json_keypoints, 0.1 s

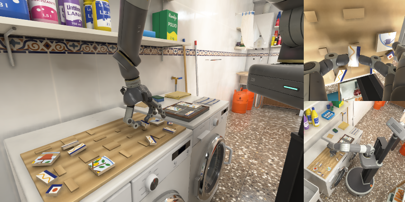R 492 -217 56, -17 -17 -97, -70 -67 24, 19, tips 0 -23 158, 30 95 176, 0 19 160, -30 95 176. Base. Camera 425 402 324, 5 -96 -27, -100 -4 -1
{"arm": {"points": [512.8, -197.3, 172.1, 505.7, -204.1, 51.0, 478.3, -230.3, 60.3], "thumb": [0.0, -23.3, 157.8], "index": [30.3, 95.2, 175.9], "middle": [0.0, 19.0, 160.3], "ring": [-30.3, 94.6, 176.1]}, "base": [0.0, 0.0, 0.000]}

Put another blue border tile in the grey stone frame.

{"arm": {"points": [492.4, -226.4, 183.6, 481.4, -236.8, 64.0, 464.6, -253.4, 69.4], "thumb": [0.0, -18.1, 154.9], "index": [30.3, 94.9, 176.0], "middle": [0.0, 9.4, 154.9], "ring": [-30.3, 94.3, 176.2]}, "base": [0.1, 0.0, 0.000]}
